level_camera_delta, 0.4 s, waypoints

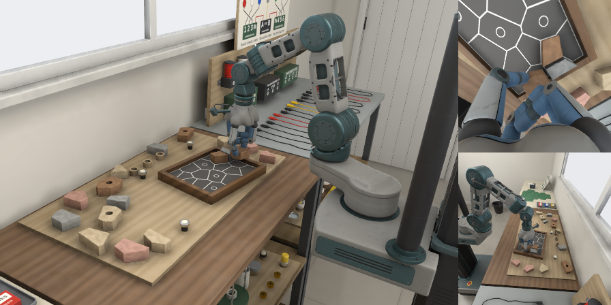R 72 630 1391, -1 100 0, 48 0 88, 37, tips 0 -27 158, -23 0 97, 0 29 158, 15 0 130. Base. Camera 719, 3 42 91, 100 -6 0

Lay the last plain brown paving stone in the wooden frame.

R500510500500500500485t500511496i499500502m500482492r502500497 B500500500
